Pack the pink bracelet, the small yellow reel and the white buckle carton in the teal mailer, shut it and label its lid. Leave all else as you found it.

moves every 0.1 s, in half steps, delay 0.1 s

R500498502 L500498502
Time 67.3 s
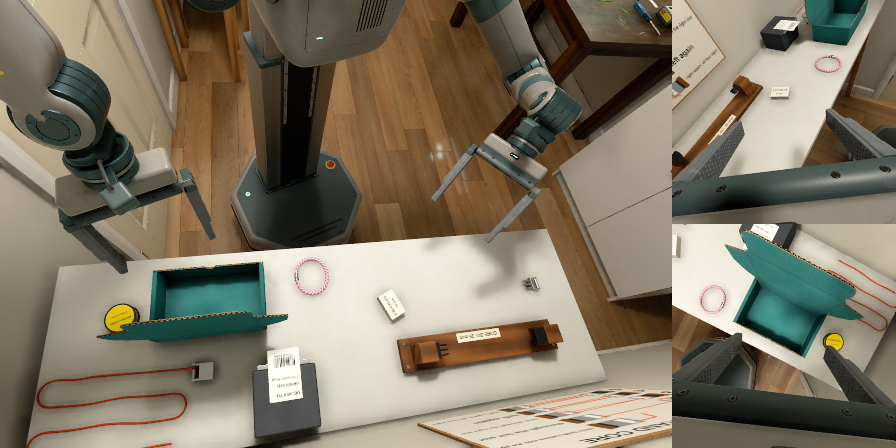C564 R455641296514596478411503454128e422498335 L594656326453566441429512570128e655649436

R500494502e504496496 L500494502
R500482502e504484496 L500482502e500484498
R500464502e504466498 L500464502e500466498
R500446502e514446501 L500446502e502452496
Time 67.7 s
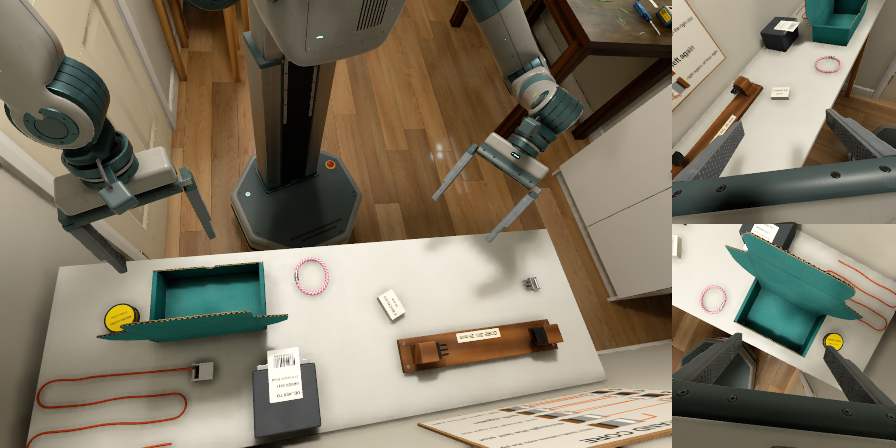C564 R455640296514596478411503454128e422497335 L594654326452566441429511570128e655649436

R500434504e524432505 L500434502e502442494
R500432502e520432503 L500432502e502440494
R500438502e514436499 L500438502e500442496
R498442502e506442496 L500442502e500444498
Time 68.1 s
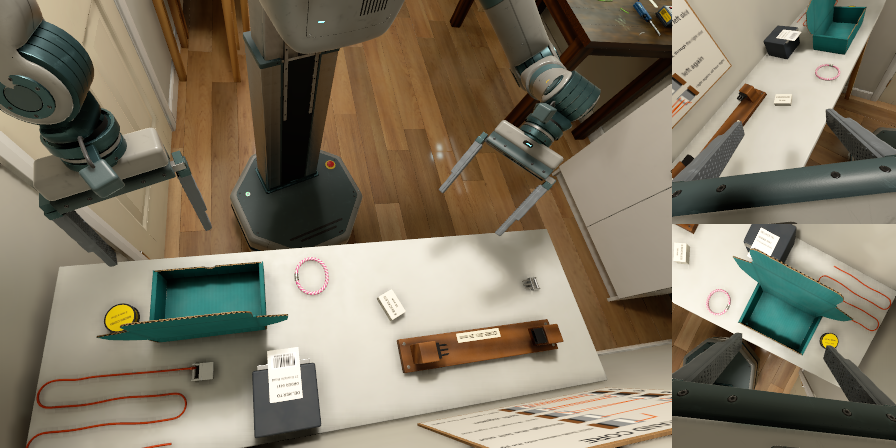C564 R455630296514596478411503454128e424488336 L594645326452566441429511570128e655640435

R498444502e504444496 L498442502e498446500
R498444502e504444494 L498444502e498446500
R500448502e492452492 L498448504e498446502
R500460504e478468487 L500460504e496454506
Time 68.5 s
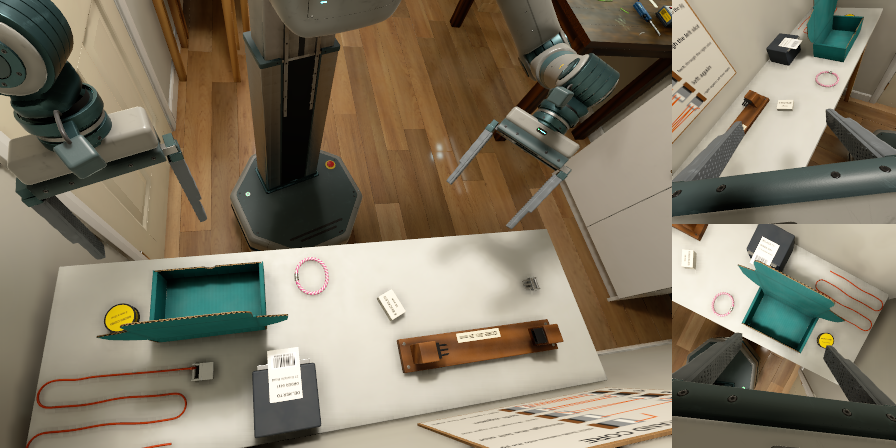C564 R455621296514596478411503454128e425479336 L594636326452566441429511570128e655631435

Re480484489
L500490502
hold
hold
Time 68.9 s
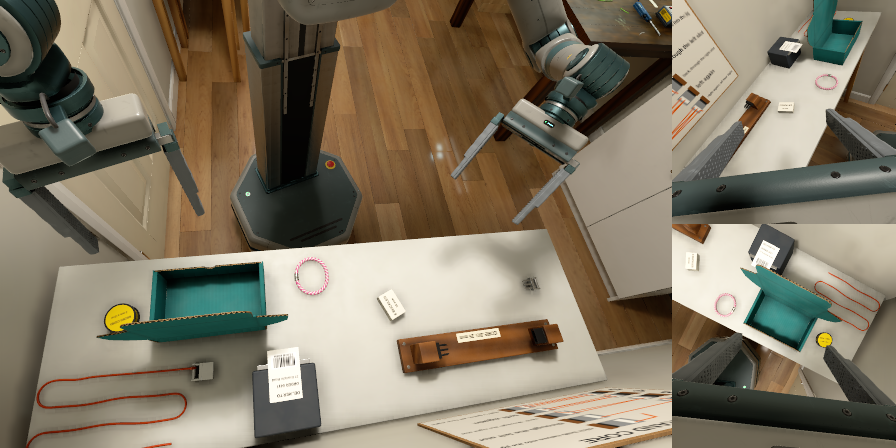C564 R455618296514596478411503454128e421475335 L594632326453566441429511570128e654626436

hold
hold
hold
B500501498
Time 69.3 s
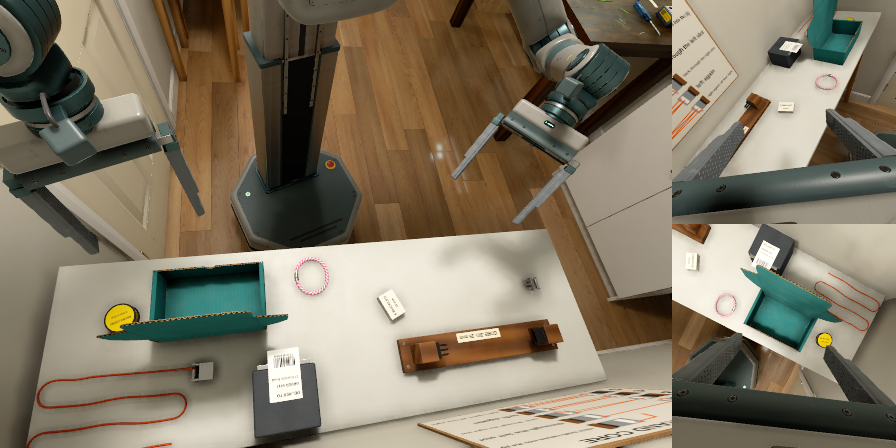C564 R455618296514596478411503454128e422475335 L594632326452566441429511570128e654626436

B500503491
B499507480
B499512468
B499517457
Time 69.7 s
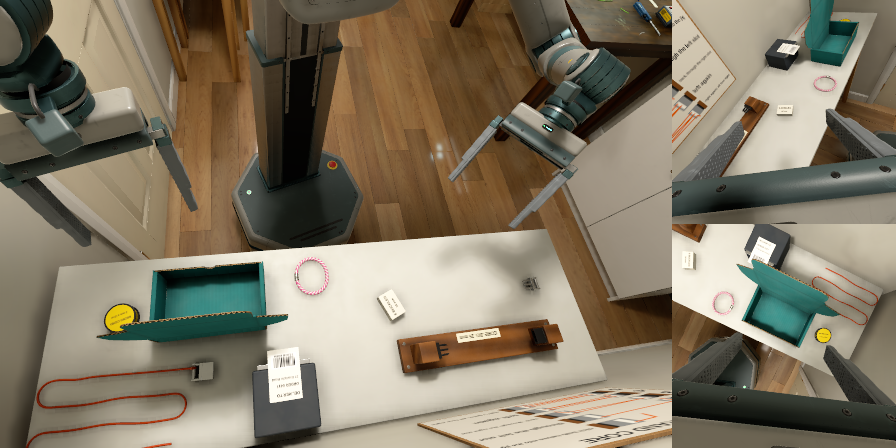C564 R453618298514596477410503457128e420474339 L592632324451566443431511572128e656626433

B499521447
B499524439
R502498502 B499527431
B499529426
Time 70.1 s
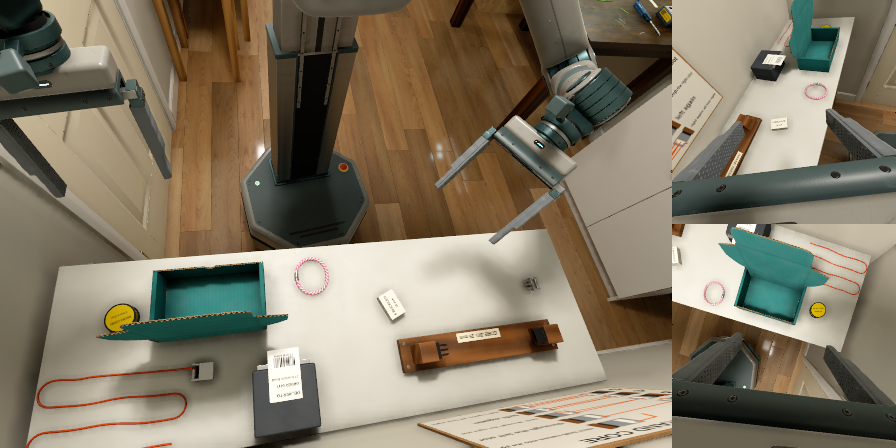C564 R439618316510596475404503473128e415474357 L581632317442566452445511583128e662626415

B499530422
B500530420
B500530420
B499530423
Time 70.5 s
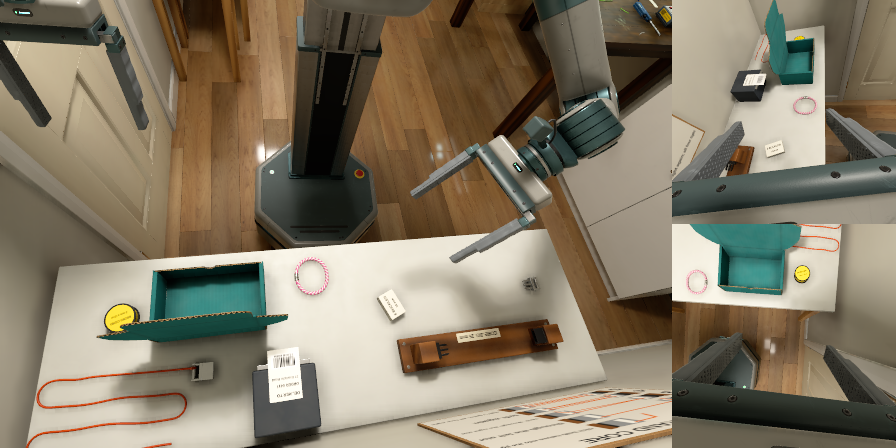C564 R427618338504596474400503493128e412475387 L566632310433566465463511592128e665626387

B499528428
B499526433
B499523440
B499519450
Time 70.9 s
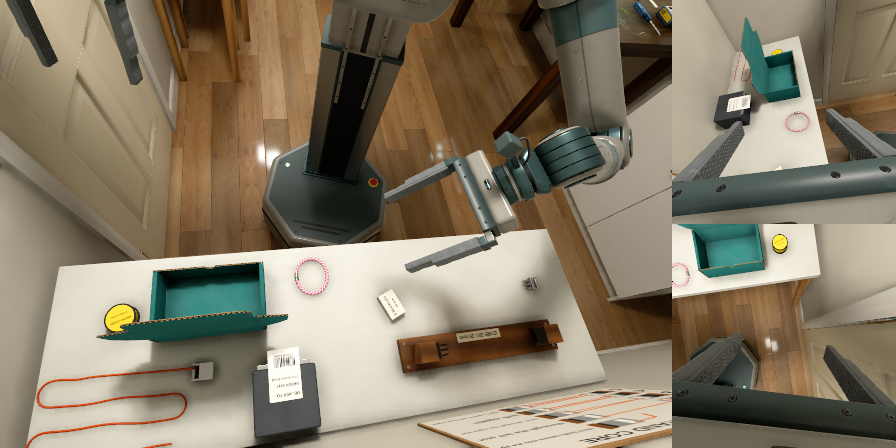C564 R419618366498596473402503517128e415475415 L548632307427566482486511598128e663626360

B499515460
B499511471
B500507483
hold
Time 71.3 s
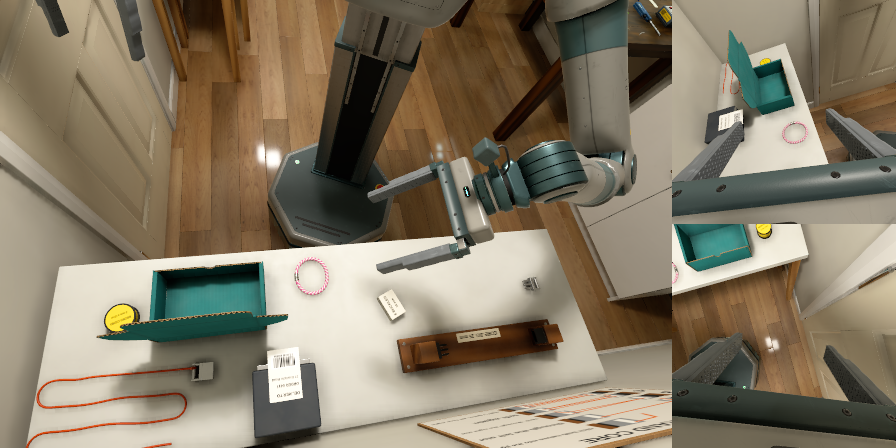C564 R418618379495596474404503528128e420475430 L539632306425566490497511599128e659626346

hold
hold
hold
hold
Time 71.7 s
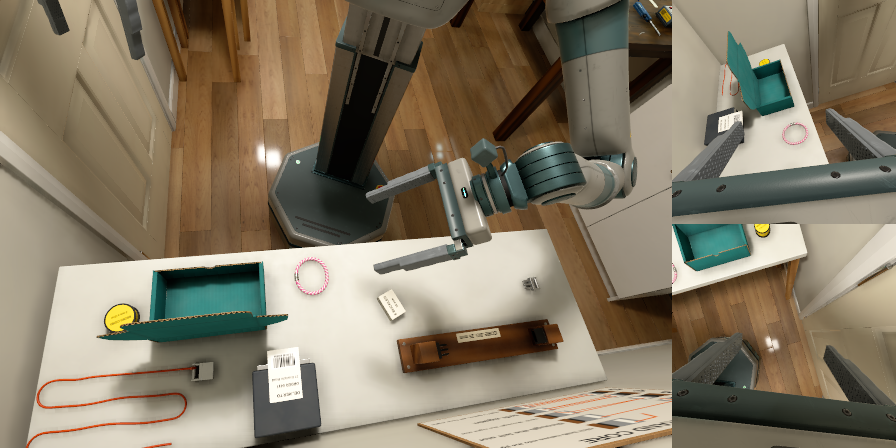C564 R418618380495596474404503528128e420475431 L539632306425566490497511599128e659626344

hold
R490528502498496502491 L516516495502494496496
R476564501496490504500 L530538487504486492500
R462604497490484506500e366644555 L547564478508478488500
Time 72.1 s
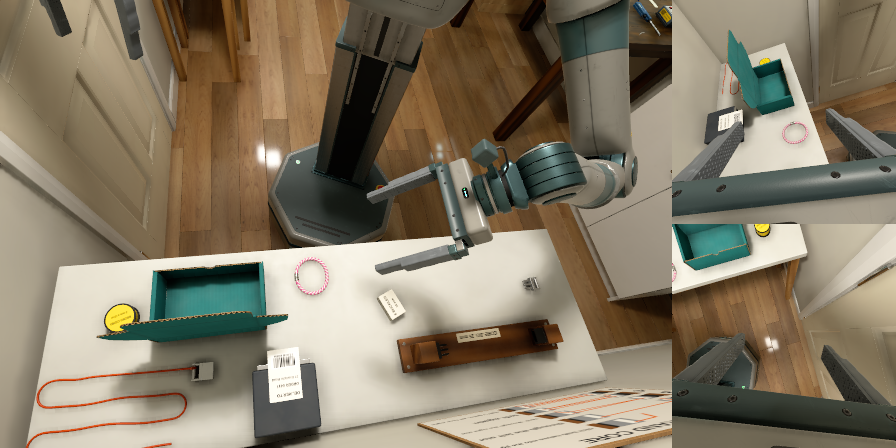C564 R417619380495596474404502527119e419476432 L540633306426566490496511599124e659626344

R456632490484478505483e358680559 L557582472511472484493
R469642473474478505500e363708569 L565590468513468482500
R492640454464478501480e381726574 L571594469513466482493
R525624431452478496500e405738585 L575594469513466482500
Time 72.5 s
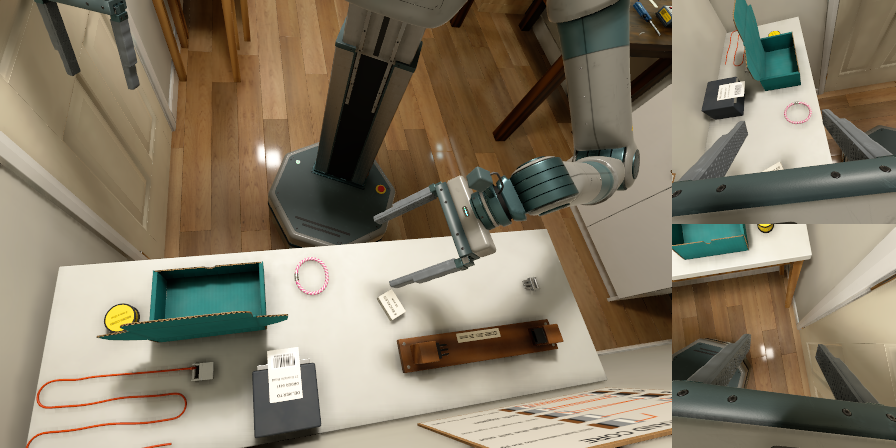C564 R411640377496593465401502516087e398500441 L549646301433573483482506598110e663627350

R555604414440478492500e431748592 L577596467513466480500
R582576405434478486479e459748595 L575596469513466480493
R600546406433480482500 L573594469513468480500
R613518408435478480480 L569590471511468482489
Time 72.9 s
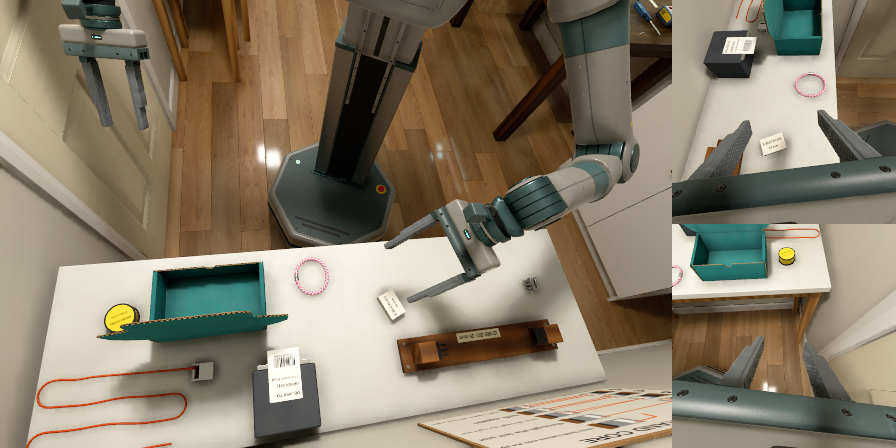C564 R419656364507578438401510502061e385538455 L560661296445580478464502593103e666628355

R631494413435476480500e518702559 L563578474511472484500
R647474415435472478500e536706553 L553564480509476486500
R653458426439468480500e556710560 L536544487
R652446436441466482500e578716563 L520522495
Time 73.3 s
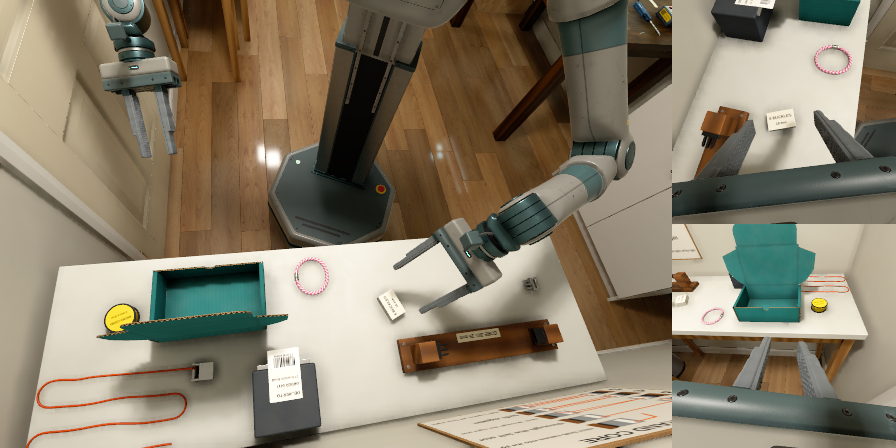C564 R439656349524551417403519483041e386570465 L569674292455586475451500587092e667630358

R658438446444462486500 L510508498
R664434454446460490500
R672434456452456496500
R676440458460454503500
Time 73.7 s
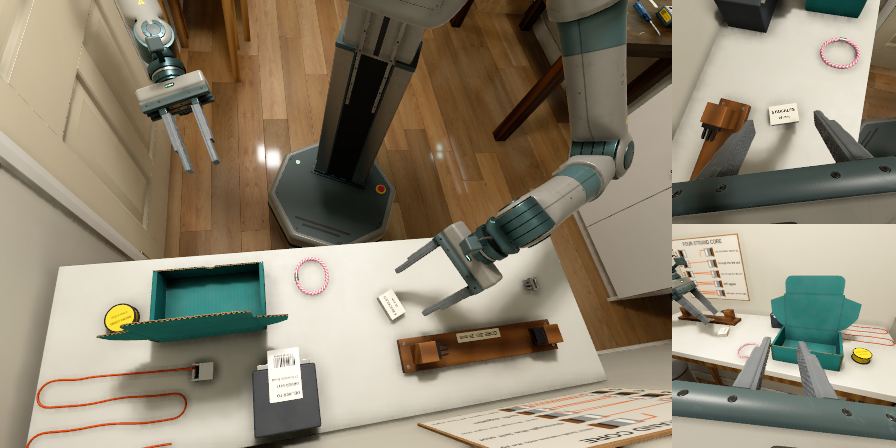C564 R460648341542526413409518462041e398602473 L571676291457587475449500586092e667630359

R654452462472460507500
R615466468484472509500
R579476475494482510500
R557484480500488508500
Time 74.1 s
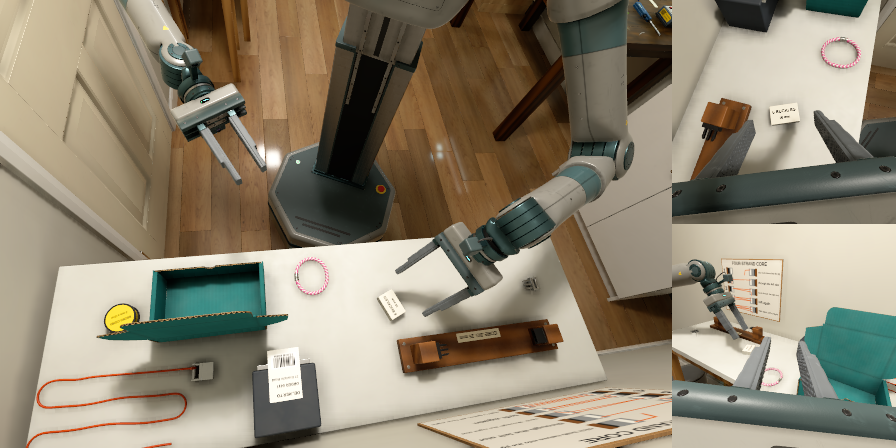C564 R486640334560512421420507441041e403617461 L571676291457587475449500586092e667630359

R547486482502492508500
R543490480504492508500e464448397
R543488478504494508500e474454399
R547480472510498504500e480458395
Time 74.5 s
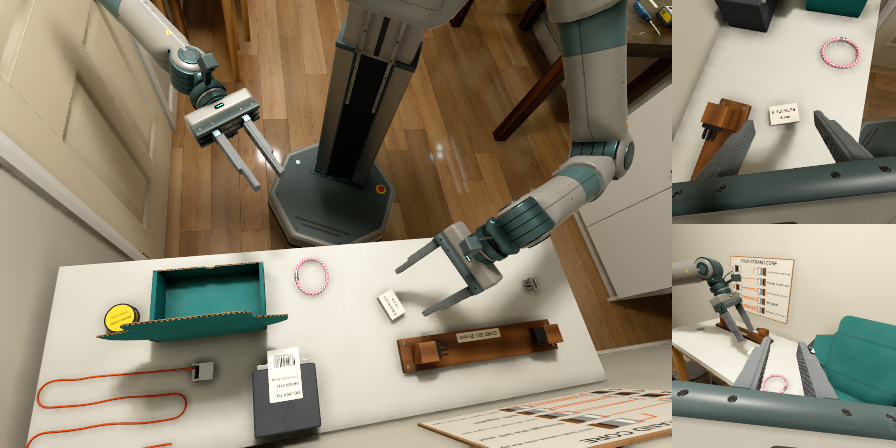C564 R494638331562514423422504438041e396609444 L571676291457587475449500586092e667630359

R551470466514502501500e488464389
R554462460518506499500e496472388
R554466458520506499500e506482392
R553498464524502507500e514484392
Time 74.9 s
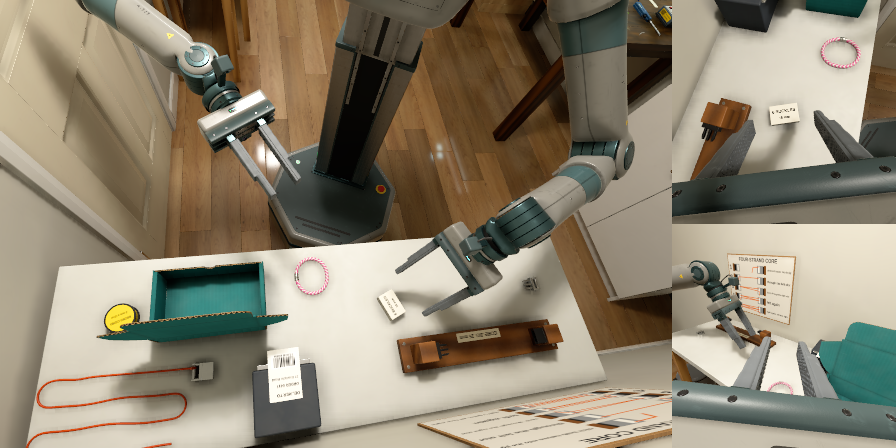C564 R502634324562519424421508439041e394604427 L571676291457587475449500586092e667630359

R551538472525496515500e518480389
R545582480527490525500
R538612487527484533500
R532630491527482537500
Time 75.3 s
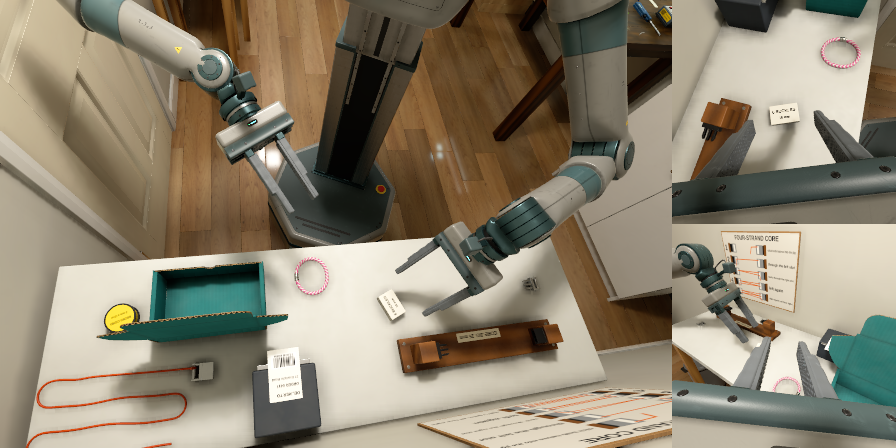C564 R510640319561534428422510439041e396602411 L571676291457587475449500586092e667630359

R528638495527480539500
R524640495527480539500
R522636497527480539500
R520622497523482537500
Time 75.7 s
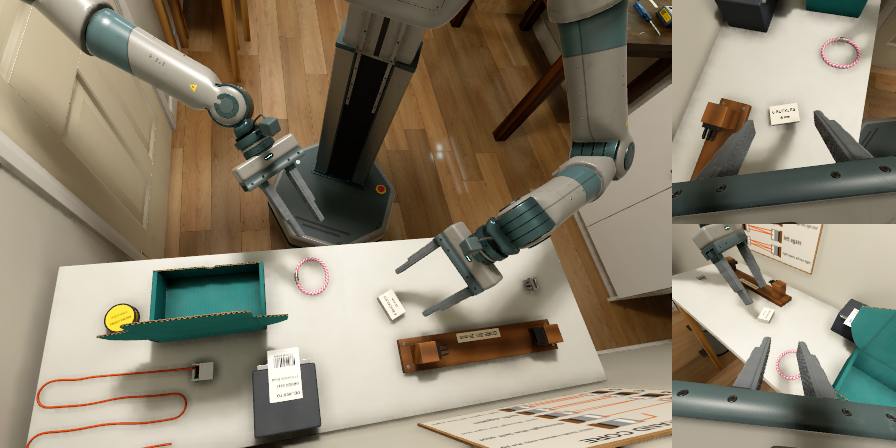C564 R515662318559555441427504431041e401597392 L571676291457587475449500586092e667630359

R516602499519484531500
R510566500513490520500
R504534502508494512500
hold
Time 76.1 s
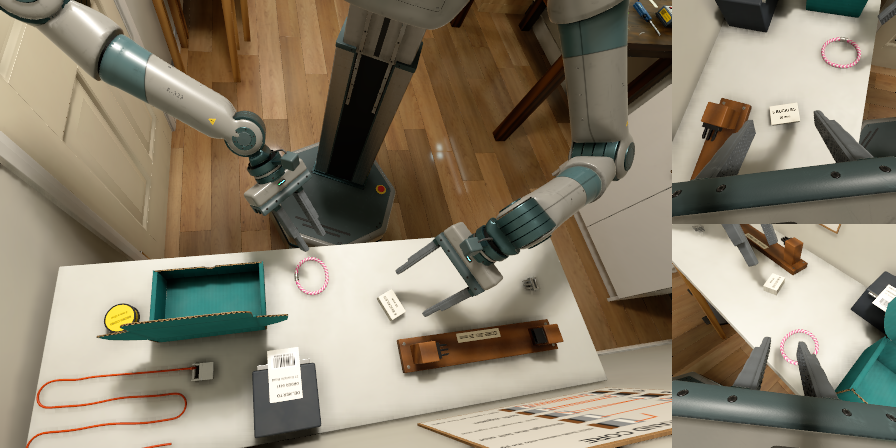C564 R517677317553569451433500426041e409593377 L571676291457587475449500586092e667630359

hold
hold
hold
hold
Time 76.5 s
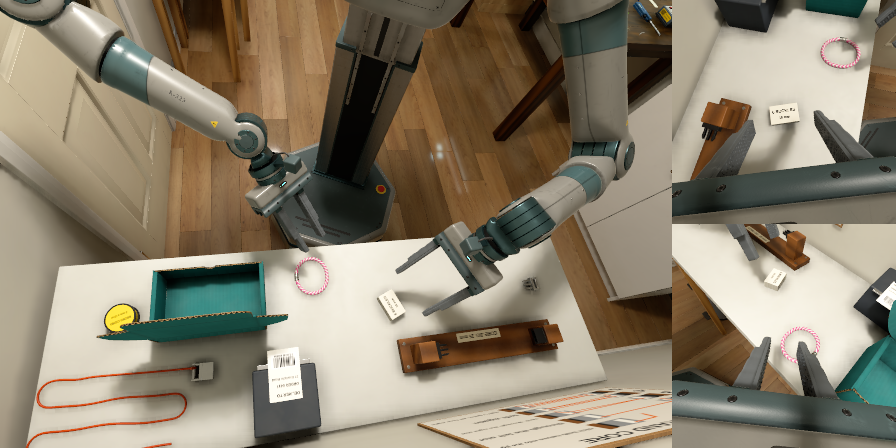C564 R517678317553571452433500426041e411592374 L571676291457587475449500586092e667630359

hold
hold
R500496504 L498496504
hold
hold
R500498502
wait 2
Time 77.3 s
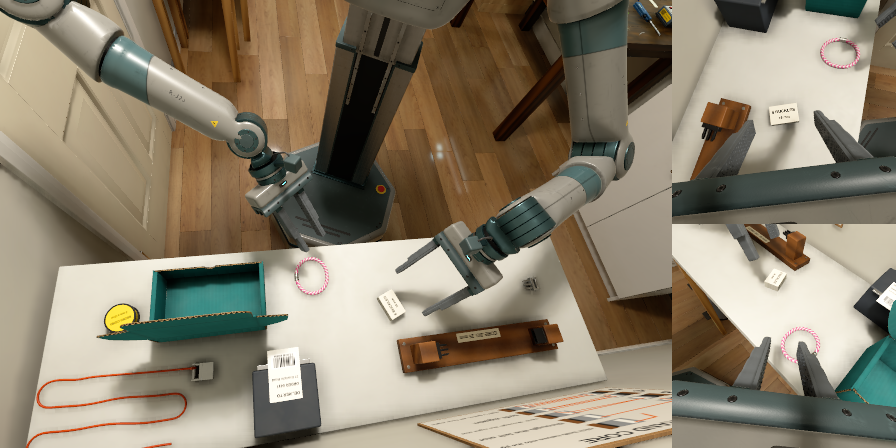C564 R517678317553571452433500426041e411592374 L571675291457587475449500586092e667630359

R510514494 L492516496
R521532485 L484536491
R531550475 L475560485
R537560469 L471572483
R535560469 L473572483
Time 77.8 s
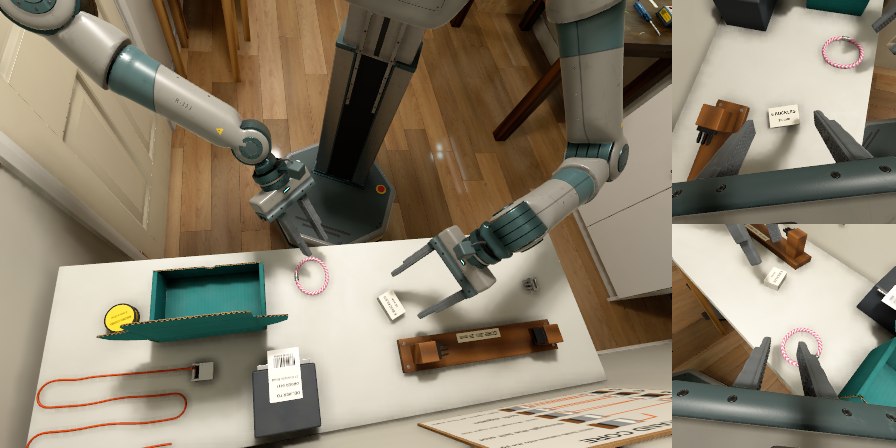C564 R519681316553571453433500426041e414595372 L570679290457586475449500586092e665632359

R531554473500500500494 L474562487500498500494
R527544481 L478550491
R521534485 L484540493
R512522492 L488524496498500500500
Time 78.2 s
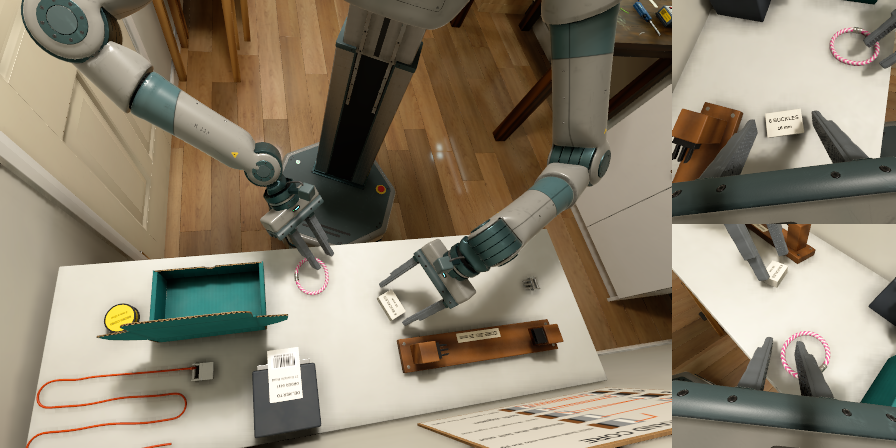C564 R525690310553571453433500425035e421601369 L565690287457587475449499586086e659637359

L494512498
hold
hold
hold
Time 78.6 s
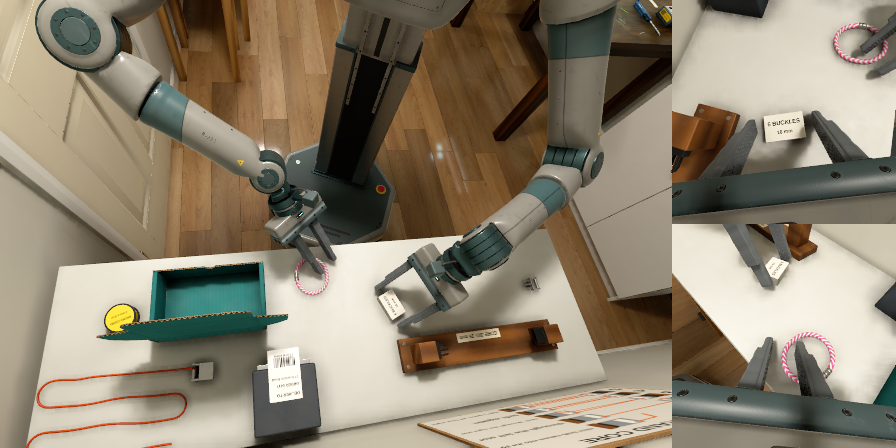C564 R527694309553571453433500425035e423603368 L564694286457586474449500586086e657638360

R500498502500500500465 L500498502500500500464
hold
hold
hold
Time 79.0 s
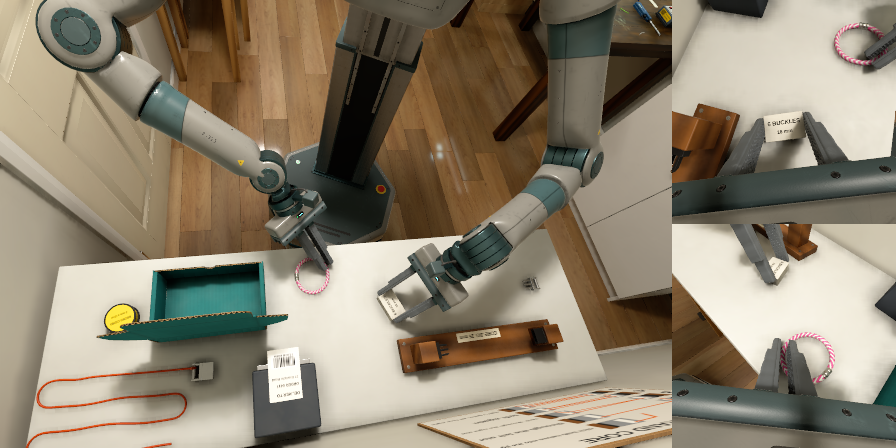C564 R527694309553571453433500425007e423603368 L564694286457586474449500586059e657638360

hold
hold
R498486502 L502484504
R496464504 L506458506
R494436506e480460495 L510432508
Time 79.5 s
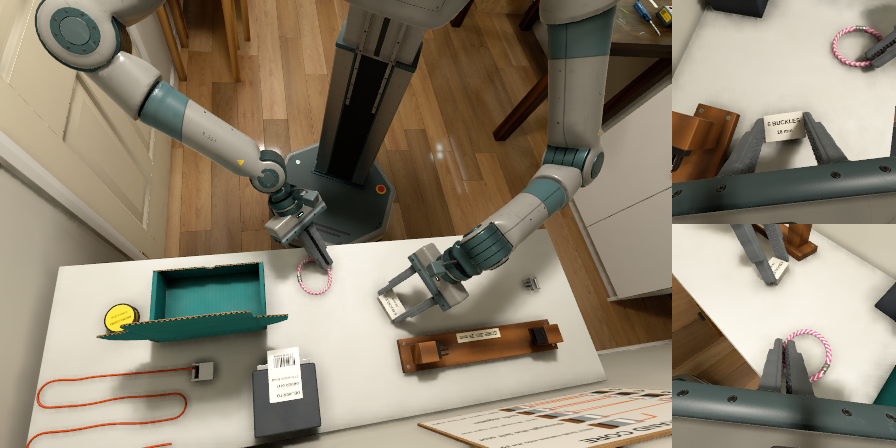C564 R527693309553571453433500425007e423603368 L564694286457586474449500586059e657638360

R492410510 L512418508
R492402510 L510426508
R492404510 L506452508
R494426508
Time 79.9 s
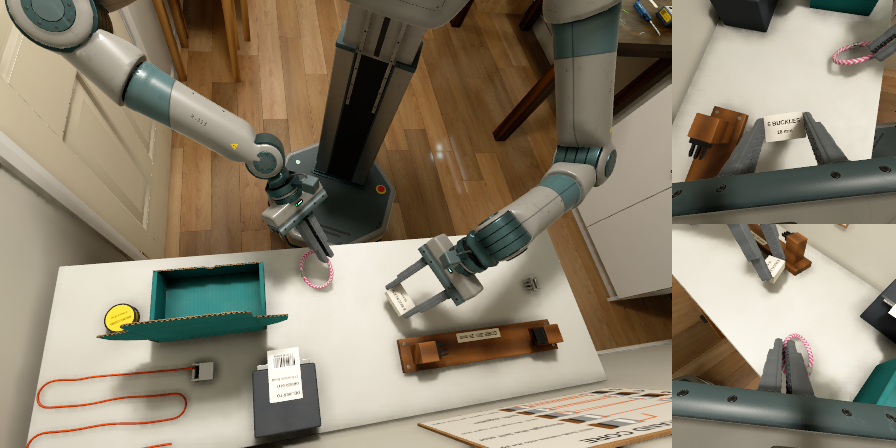C564 R526680310553571453433500426007e419595367 L566682287457586474449500586059e660635358

R498454506
L500496502
hold
hold
